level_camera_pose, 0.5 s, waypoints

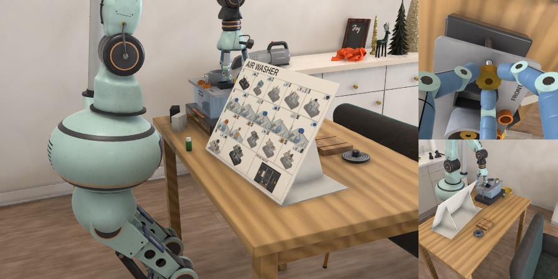R 63 304 1441, 0 100 0, -100 0 -8, 23, tips 0 -18 147, 17 10 147, -18 11 147. Base. Camera 496, -1 34 94, 100 4 0
R516576610500600500400500492023t500500500i500500500m500500500 B500500500

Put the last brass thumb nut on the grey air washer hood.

R516579610500600500400500492008t500506497i494496497m506495497
